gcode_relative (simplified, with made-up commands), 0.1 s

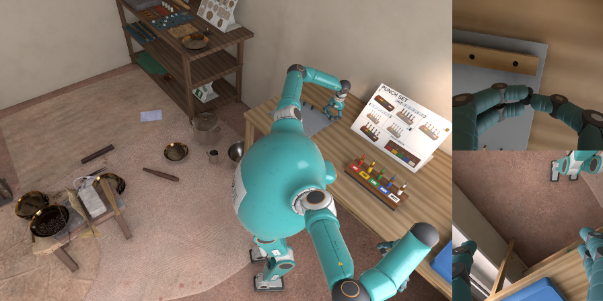R 277 -403 239, 0 0 -100, 0 100 0, 126, tips 0 -75 146, 12 74 147, -12 74 147. L 408 563 42, -4 5 -100, 63 -77 -6, 4, tips 0 12 129, 12 -8 129, -12 -11 131. Base. Camera -325 -768 1306, 5 66 -75, 100 -8 0

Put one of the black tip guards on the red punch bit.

T2 G91 G1 X0.1 Y-0.1 Z6.7 A0.0 B0.0 C0.0 S0.0
T2 M100 (middle) 0.0 1.4 -1.1
